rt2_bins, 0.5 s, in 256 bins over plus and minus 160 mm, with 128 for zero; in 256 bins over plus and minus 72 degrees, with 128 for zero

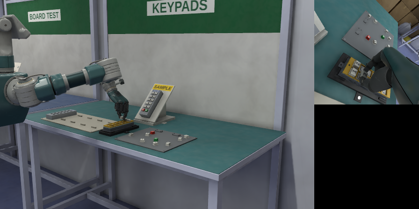R 565 -185 890, 0 0 -100, -1 -100 0, 4, tips 15 34 124, 15 61 125, 7 45 63, -10 43 56, -22 42 51. Base. Camera -648 -1428 1300, 76 63 -20, 64 -77 0

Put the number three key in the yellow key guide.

0 128 128 119 128 128 129 255 128 128 128 128 128 128 128 128 128 128 128 128 128 128 128 128 128 128
